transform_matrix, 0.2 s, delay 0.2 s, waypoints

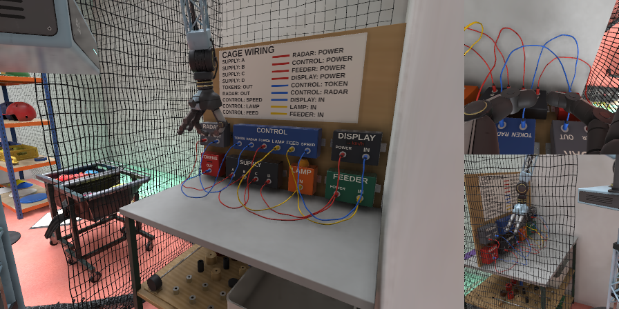R 518 441 251, 10 8 -99, -60 80 0, 12, tips 0 -19 158, 30 125 157, 0 17 160, -30 125 156. Base. Camera 228 -478 390, 38 90 -22, 92 -39 0
matrix: -0.796 -0.597 0.097 0.518 -0.592 0.802 0.077 0.441 -0.124 0.004 -0.992 0.251; gripper: 0.012; thumb: 0.000 -0.019 0.158; index: 0.030 0.125 0.157; middle: 0.000 0.017 0.160; ring: -0.030 0.125 0.156
base: 0.000 0.000 0.000

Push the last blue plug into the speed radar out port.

matrix: -0.787 -0.610 0.092 0.532 -0.607 0.793 0.062 0.337 -0.111 -0.007 -0.994 0.248; ring: -0.030 0.125 0.157
